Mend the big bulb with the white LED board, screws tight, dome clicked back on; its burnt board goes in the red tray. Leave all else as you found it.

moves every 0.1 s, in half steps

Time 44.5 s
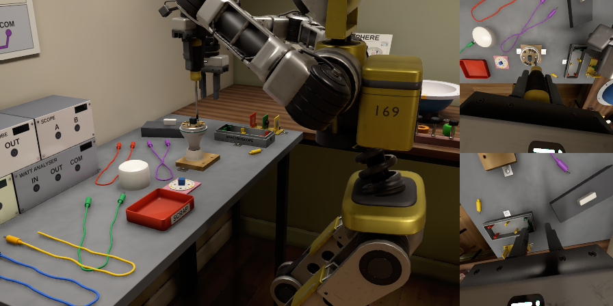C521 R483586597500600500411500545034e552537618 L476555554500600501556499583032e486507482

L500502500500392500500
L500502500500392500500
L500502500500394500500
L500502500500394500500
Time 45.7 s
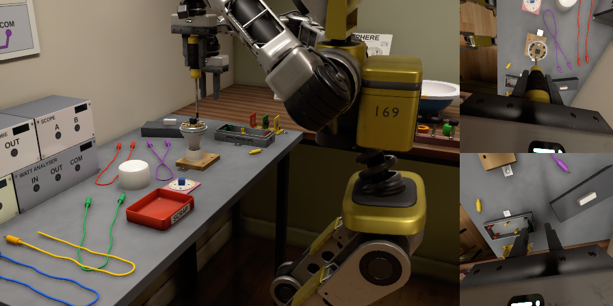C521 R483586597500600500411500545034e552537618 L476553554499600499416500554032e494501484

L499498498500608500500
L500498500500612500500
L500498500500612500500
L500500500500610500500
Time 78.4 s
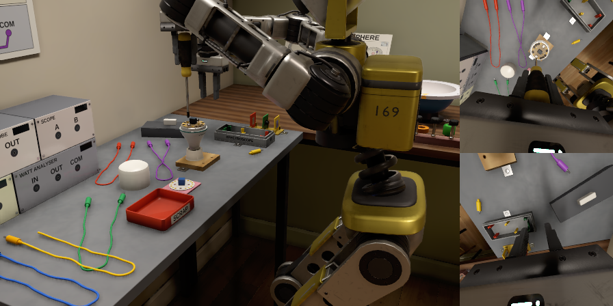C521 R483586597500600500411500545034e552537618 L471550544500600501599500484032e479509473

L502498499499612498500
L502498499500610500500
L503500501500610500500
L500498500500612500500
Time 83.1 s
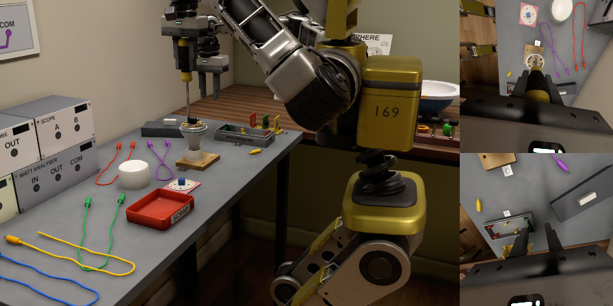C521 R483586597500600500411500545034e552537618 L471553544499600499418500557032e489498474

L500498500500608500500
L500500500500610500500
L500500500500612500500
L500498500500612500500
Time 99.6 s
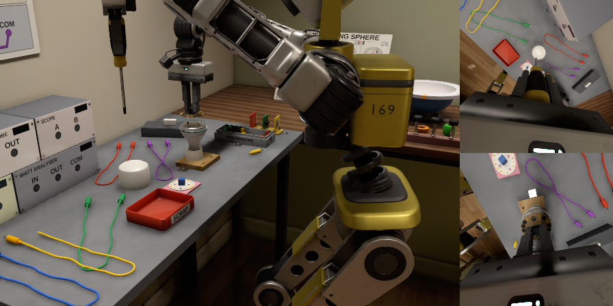C521 R473581547500600500411500545015e513532608 L437537508499600500479499598032e482503456

R485482421
R482500403e433480432
R483514400e437484426
R483522400
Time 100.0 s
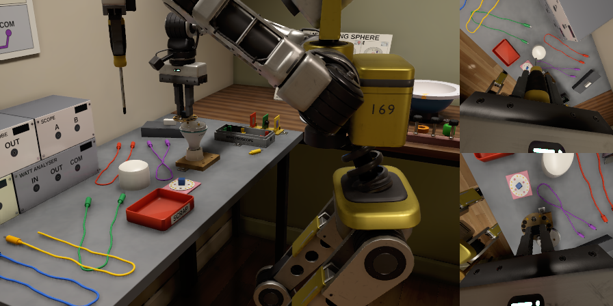C521 R470580528500600500411500545015e499528594 L437537508499600500479499598032e482503455

R483526400
R483524400
R483524402
R482524403
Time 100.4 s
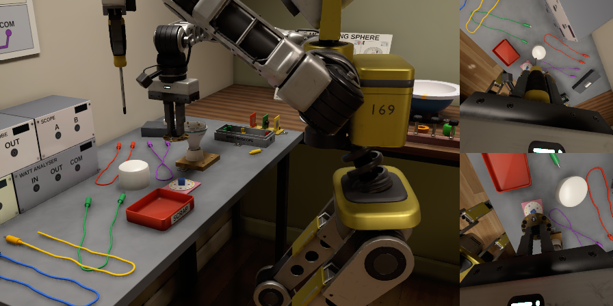C521 R466586507500600500411500545015e488530575 L437537508499600500479499598032e482503456

R482526403
R483528402
R482534405
R483546411
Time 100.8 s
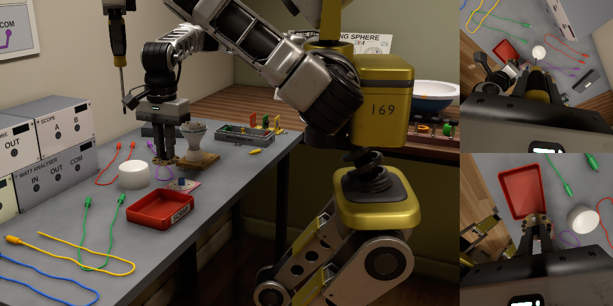C521 R462592485500600500411500545015e482533554 L437537508499600500479499598032e482503456

R486558423
R490558450
R494550477
R497530493
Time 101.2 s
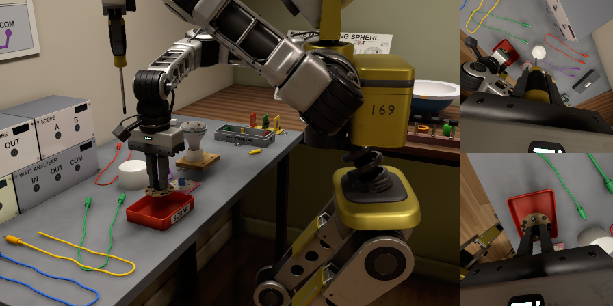C521 R460604474500600500411500545015e481540542 L437537508499600500479499598032e482503456

hold
hold
hold
R500520500
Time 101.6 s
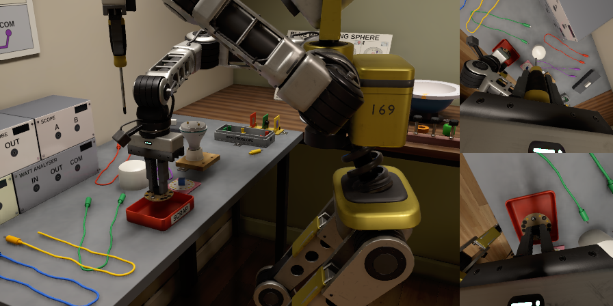C521 R459606473500600500411500545015e481541542 L437537508499600500479499598032e482503456

R502540499
R502544499
R500536500
R500524500
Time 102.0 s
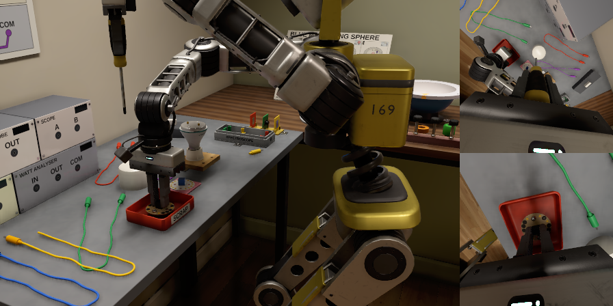C521 R460614473500600500411500545015e481546541 L437537508499600500479499598032e482503455

R501516502
R498510501
R498510501
hold
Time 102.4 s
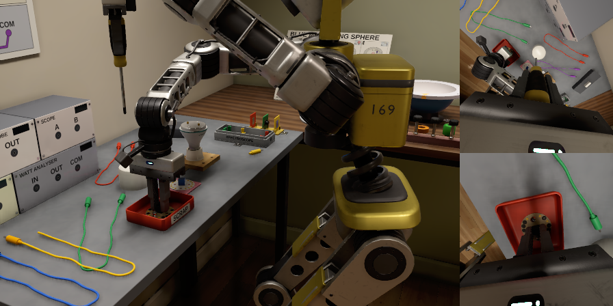C521 R459616473500600500411500545015e481547541 L437537508499600500479499598032e482503456

hold
R500504500500500500515
hold
hold
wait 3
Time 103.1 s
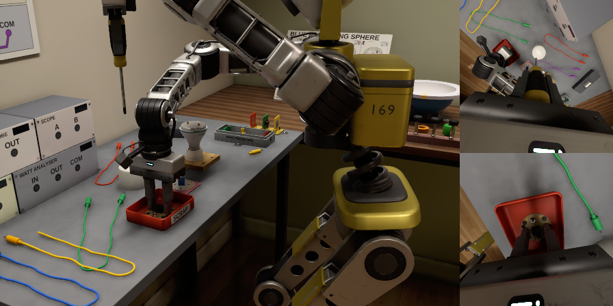C521 R459617473500600500411500545030e481547541 L437537508499600500479499598032e482503455

R500480500
R501458502
R504446514500490500500
R508450532502480499504
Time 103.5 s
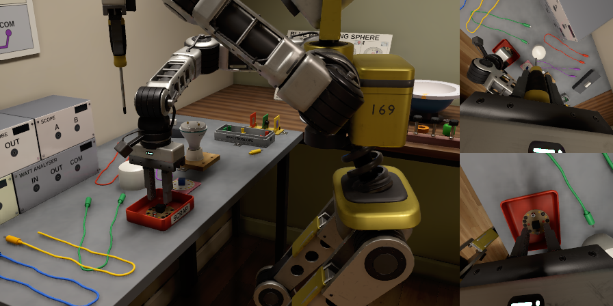C521 R459611474500600500410500544030e481543543 L437537508499600500479499598032e482503456

R513462556500476500500
R518478578500478500500
R521490587500480500500
R521498587500482500500
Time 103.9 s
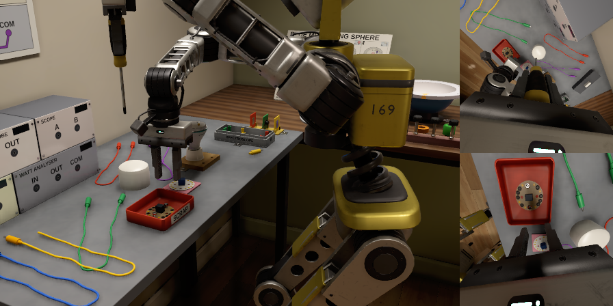C521 R463604487499600500404500529034e482539559 L437537508499600500479499598032e482503455

R521506587502480499500e519492584
R520514581501480497500e521496574
R514524560501480497500
R510528535500480500500
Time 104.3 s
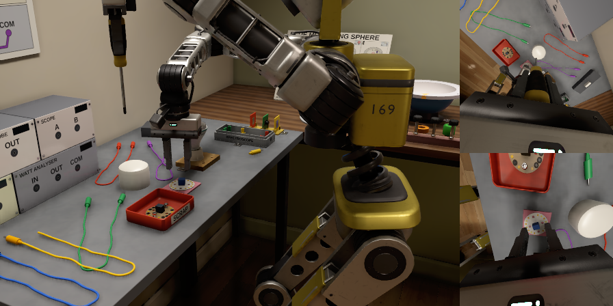C521 R467607506500600499401500512034e486539575 L437537508499600500479499598032e482503455

R505520515
R501508506502496499500
hold
R499500498
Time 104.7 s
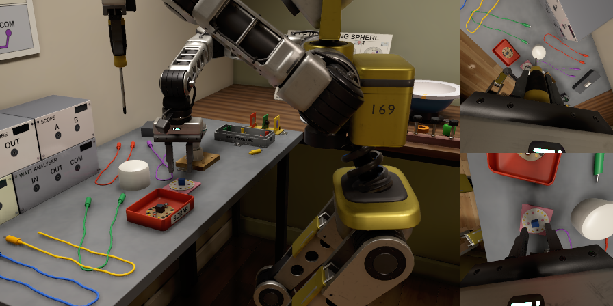C521 R468609508500600500400500506034e487540576 L437537508499600500479499598032e482503455

hold
hold
hold
R501514497498498501496
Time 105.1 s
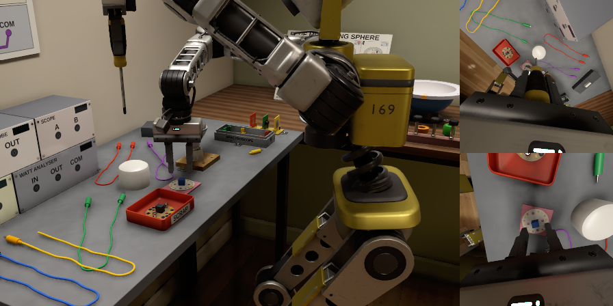C521 R468609508500600500400500506033e486540576 L437537508499600500479499598032e482503455

R502528495
R503532497
R502524499
R500514500
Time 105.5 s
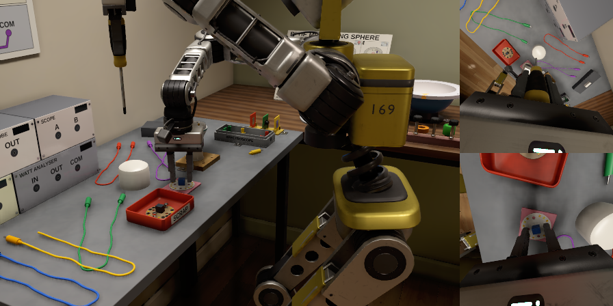C521 R468615507500600500400500506030e486543576 L437537508499600500479499598032e482503455

hold
R500500500
R500500500500500500470
hold
hold
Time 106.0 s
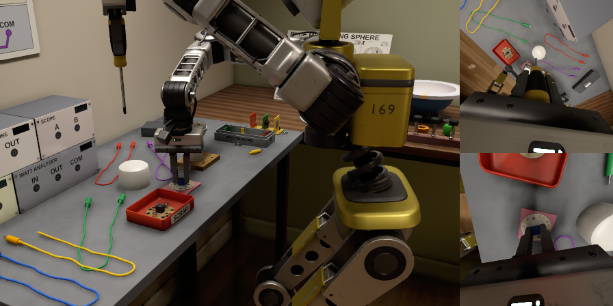C521 R468616507500600499400500506015e486544576 L437537508499600500479499598032e482503455

hold
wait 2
R502482499
R502460499500502500500
R500434500500506500500
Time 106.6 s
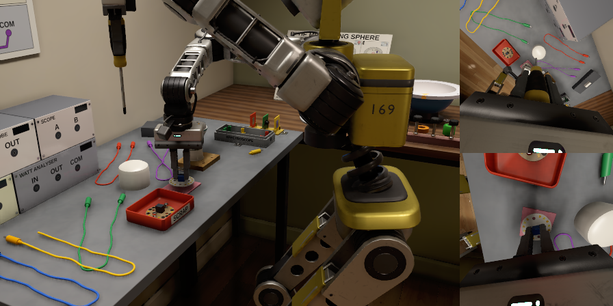C521 R468612507500600499400500506015e486542576 L437537508499600500479499598032e482503455

R499416503502510499500
R500402504500514500500
R502398510500516500500
R504402527500516500500
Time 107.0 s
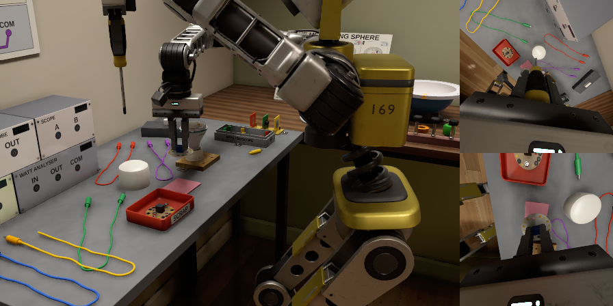C521 R468594508499600499401500514015e489532578 L437537508499600500479499598032e482503455

R506412546500518500500
R509434568500520500500e541466556
R512456587502518499500
R513480600501516497500
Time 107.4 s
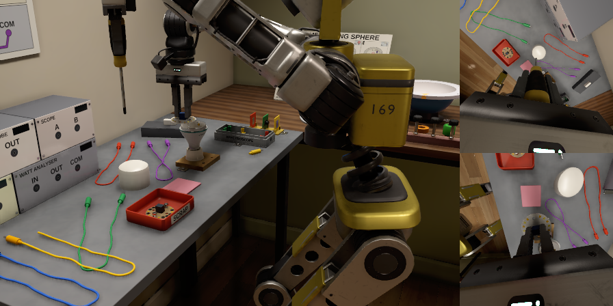C521 R470577520499600499404499528015e497525590 L437537508499600501479499598032e482503455

R512496602499514498500
R512516602500514500500
R512530593502516499500
R508540565502514499500
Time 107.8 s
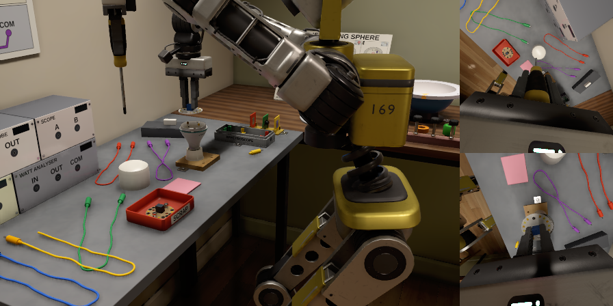C521 R473579544500600499408500540015e511530606 L437537508499600500479499598032e482503455

R504542533500512500500
R501528513500508500500
R500510504
hold
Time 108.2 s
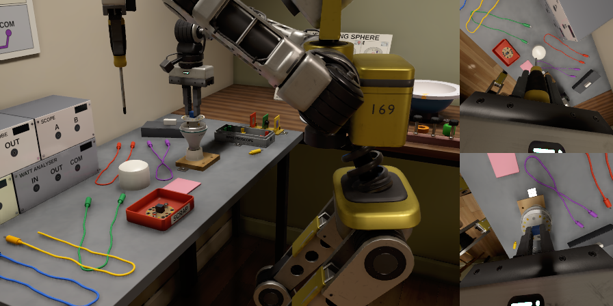C521 R473585548500600499411500545015e514533609 L437537508499600500479499598032e482503455

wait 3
R500500500
hold
hold
R500510500
R500520500e500500500
R500520500
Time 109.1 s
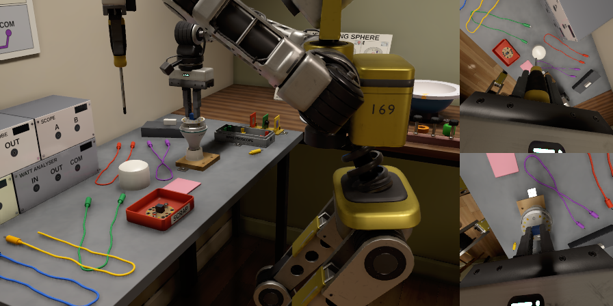C521 R473587549500600499411500545015e514533609 L437537508499600500479499598032e482503455

R500514500501500502500
R500512500
R500512500
R500514500
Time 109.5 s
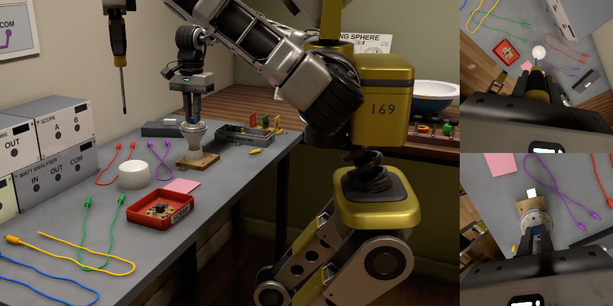C521 R473590548499600500411500545015e514534609 L437537508499600500479499598032e482503455

R500516500
R500522500
R500526500
hold
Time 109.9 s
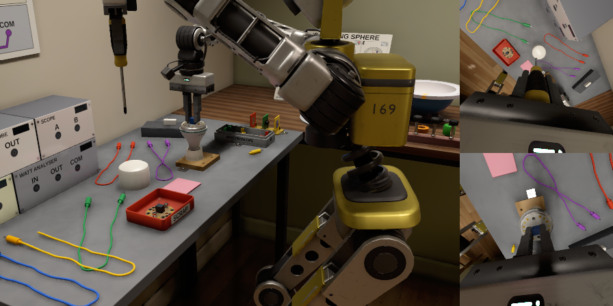C521 R473590548498600500411499545015e514534609 L437536508499600500479499598032e482503455

hold
hold
R500514500
R500504500
R500502500
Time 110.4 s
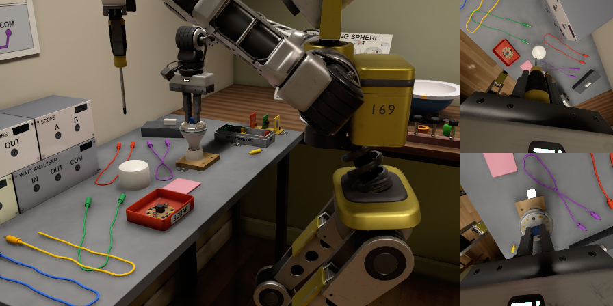C521 R473590548499600500411499545015e514534609 L437537508499600500479499598032e482503455

R500502500500500500513
hold
hold
hold
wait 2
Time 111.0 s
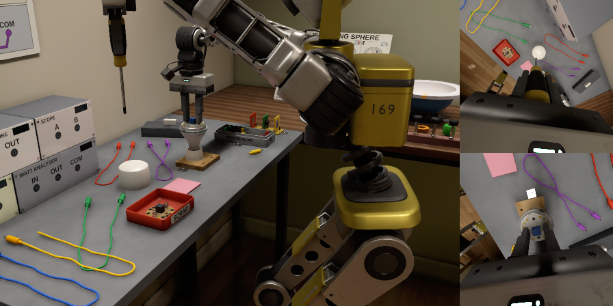C521 R473590548499600499411499545028e514534609 L437537508499600500479499598032e482503455

R500476500
R499454494
R493454466
R488470435502500499490
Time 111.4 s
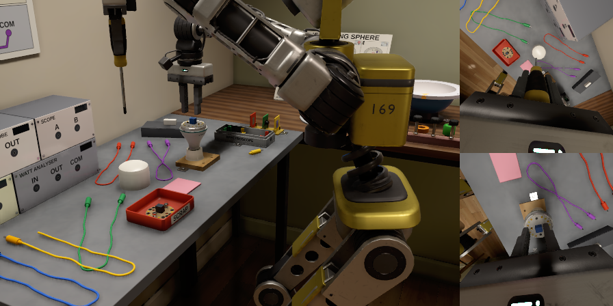C521 R472582544499600500411499545028e512531607 L437537508499600500479499598032e482503455

R483492415e438476438
R481514405
R480526404
R481532405
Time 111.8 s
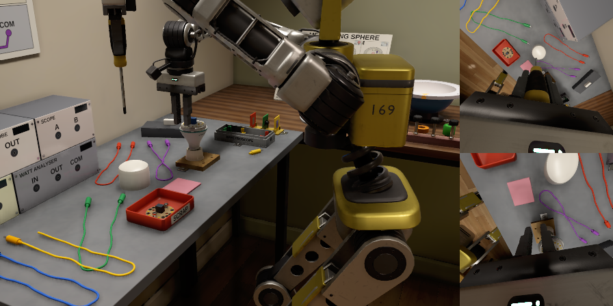C521 R468585523500600501411499545018e498529592 L437537508499600500479499598032e482503456

R481532405
R481532405
R480532404
R481532405
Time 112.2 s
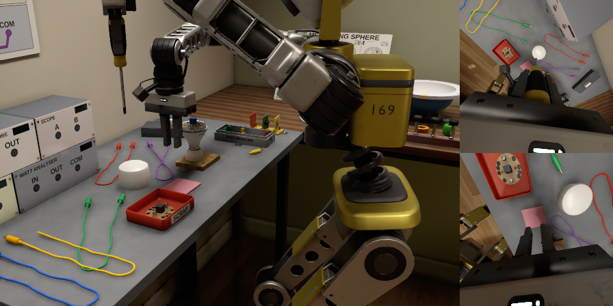C521 R464592503500600501411499545018e487531573 L437537508499600500479499598032e482503456

R481532405
R481532405
R481532405
R481534405
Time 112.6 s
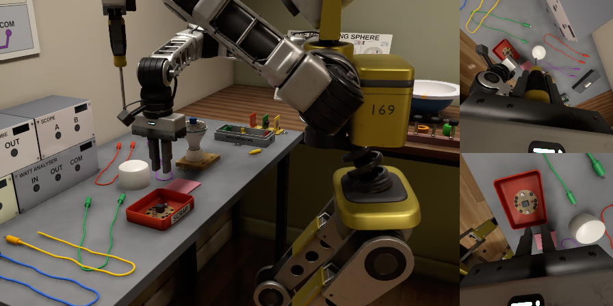C521 R460598485500600501411500545018e482536553 L437537508499600500479499598032e482503456

R482540409
R482546418
R488550450
R494548483
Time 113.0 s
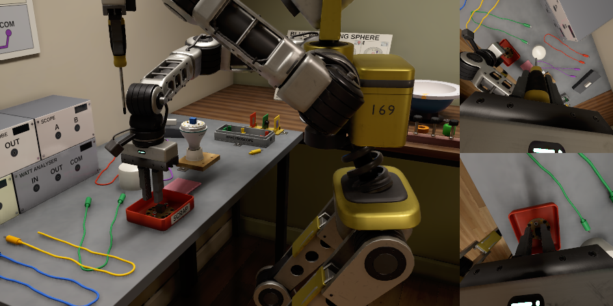C521 R457608468500600501411499545018e482543535 L437537508499600500479499598032e482503456

R497532499
hold
hold
hold
hold
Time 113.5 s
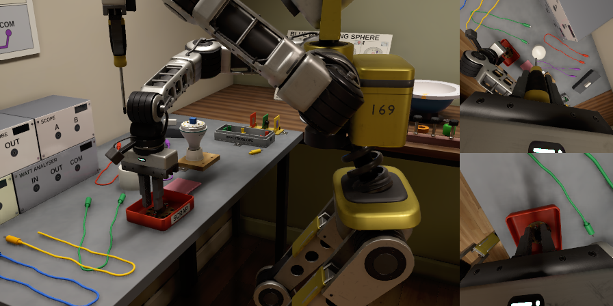C521 R456612468499600500411499545018e482545534 L437537508499600500479499598032e482503456

hold
hold
R501512502499500498500
R503522501
R503522501
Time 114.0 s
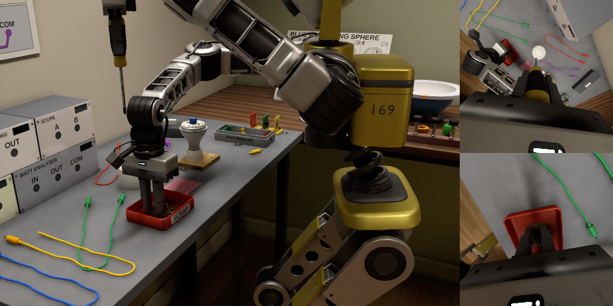C521 R457615468500600500411500545018e482547535 L437537508499600500479499598032e482503456

R502516499
hold
hold
R500500500500500500497
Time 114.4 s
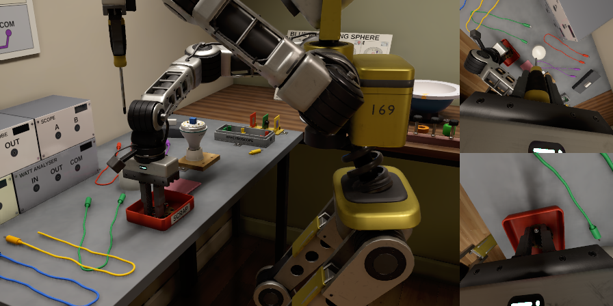C521 R457616468500600500411500545017e482548534 L437537508499600500479499598032e482503456

hold
R500500500500500500497
hold
R500500500500500500497
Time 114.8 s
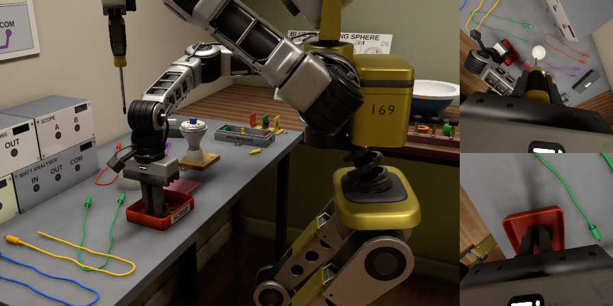C521 R457617468500600500411500545009e482548534 L437537508499600500479499598032e482503456

hold
R500500500500500500497
hold
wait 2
R500488500
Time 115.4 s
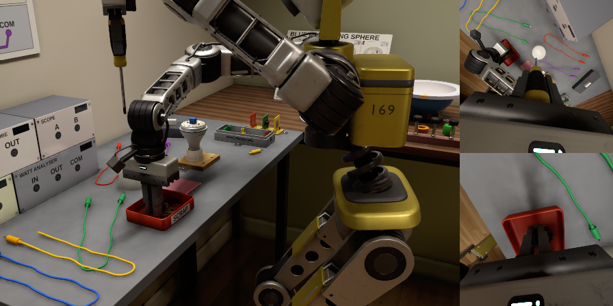C521 R457617468500600500411500545009e482548534 L437537508499600500479499598032e482503456

R500472500
R500452500
R500436500
R502420504
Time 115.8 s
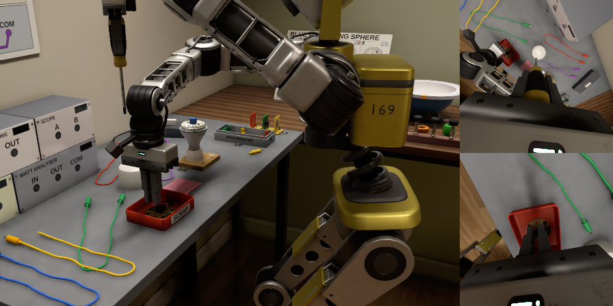C521 R457607468500600500411500545009e482543535 L437537508499600500479499598032e482503456

R505408506
R515406517e505442524
R526414532
R540432552
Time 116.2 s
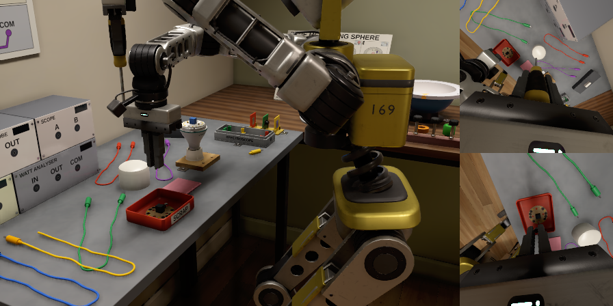C521 R460587472500600500411500545009e483531541 L437537508499600500479499598032e482503455

R551454567
R556478578
R556494582
R549500587
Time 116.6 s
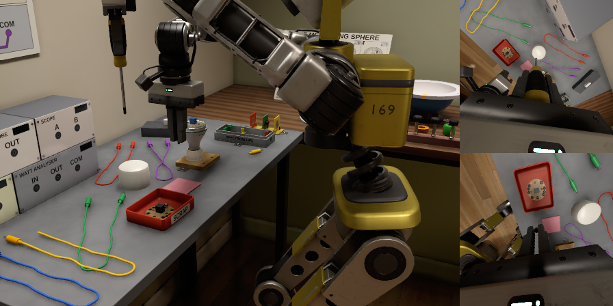C521 R471581488499600500411500545009e484526559 L437537508499600500479499598032e482503455

R543500593
R529502597
R517502600
R504502599
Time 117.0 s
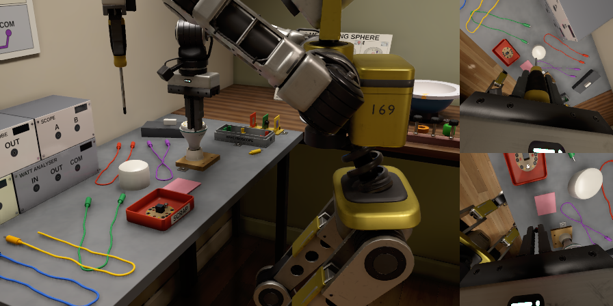C521 R478581509499600499411500545009e491527580 L437537508499600500479499598032e482503455

R493502600
R482502599e550510576
R475502598
R472504597
